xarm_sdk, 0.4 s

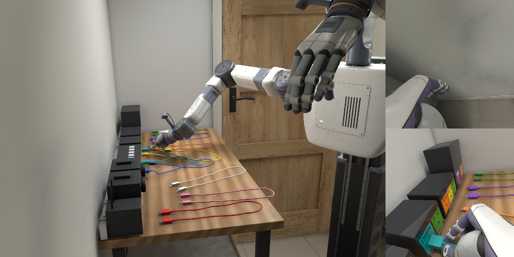R 370 -748 37, 63 -40 -66, -53 -85 1, 0, tips 13 38 124, 16 54 126, 7 45 63, -10 41 57, -22 42 51. L 598 172 434, 0 0 -100, -100 0 0, 96, tips 15 12 123, 21 -106 124, 4 -106 125, -13 -107 122, -28 -104 102. Base. Camera 1104 463 551, -61 -74 -29, -77 64 -2
right.set_servo_cartesian([369.7, -747.7, 37.1, 179.4, -48.5, -31.5])
right.set_gripper_position(0)
right.move_thumb(13.0, 38.2, 123.6)
right.move_index(16.2, 53.9, 126.2)
right.move_middle(6.6, 45.0, 62.5)
right.move_ring(-10.2, 41.5, 56.9)
right.move_little(-21.6, 41.5, 51.4)
left.set_servo_cartesian([598.3, 171.9, 434.0, -179.9, -0.1, -90.0])
left.set_gripper_position(850)
left.move_thumb(15.1, 12.0, 123.1)
left.move_index(21.1, -105.7, 124.2)
left.move_middle(4.0, -106.2, 125.3)
left.move_ring(-12.5, -106.9, 121.5)
left.move_little(-28.1, -104.4, 102.2)
base.move(0.0, 0.0, 0.0)

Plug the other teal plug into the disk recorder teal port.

right.set_servo_cartesian([369.9, -745.7, 36.5, 179.9, -48.9, -31.0])
right.move_thumb(17.4, 57.4, 116.1)
right.move_index(20.2, 30.0, 115.8)
right.move_middle(6.6, 45.0, 62.4)
right.move_ring(-10.4, 41.7, 56.7)
right.move_little(-20.9, 40.7, 51.9)
left.set_servo_cartesian([601.6, 170.3, 432.6, -180.0, 0.0, -90.0])
base.move(0.3, -0.2, 0.1)
